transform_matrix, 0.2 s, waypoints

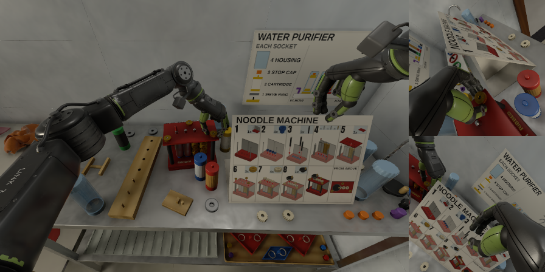R 424 -257 1177, 0 0 -100, 98 17 0, 12, tips 15 33 124, 24 60 126, 7 61 125, -10 40 66, -22 39 59. L 563 -22 990, 0 0 -100, 8 100 0, 25, tips 16 -27 124, 24 -68 126, 7 -66 125, -11 -43 56, -22 -42 51. Base. Head 1 43. Camera 107 0 1402, 73 1 -69, 2 -100 0
right matrix: -0.173 0.985 0.002 0.424 0.985 0.173 -0.002 -0.257 -0.002 0.001 -1.000 1.177; gripper: 0.012; thumb: 0.015 0.033 0.124; index: 0.024 0.060 0.126; middle: 0.007 0.061 0.125; ring: -0.010 0.040 0.066; little: -0.022 0.039 0.059
left matrix: -0.997 0.077 0.002 0.563 0.077 0.997 -0.004 -0.022 -0.003 -0.004 -1.000 0.990; gripper: 0.025; thumb: 0.016 -0.027 0.124; index: 0.024 -0.068 0.126; middle: 0.007 -0.066 0.125; ring: -0.011 -0.043 0.056; little: -0.022 -0.042 0.051
base: 0.000 0.000 0.000
head: 0.019 0.755

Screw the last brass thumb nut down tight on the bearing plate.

right matrix: -0.173 0.985 0.002 0.424 0.985 0.173 -0.002 -0.258 -0.002 0.002 -1.000 1.177; gripper: 0.013; middle: 0.007 0.060 0.126; little: -0.021 0.039 0.060
left matrix: -0.956 -0.294 0.003 0.562 -0.294 0.956 -0.002 -0.023 -0.002 -0.003 -1.000 0.990; gripper: 0.027; index: 0.024 -0.069 0.126; middle: 0.007 -0.069 0.125; ring: -0.011 -0.042 0.060; little: -0.021 -0.040 0.056
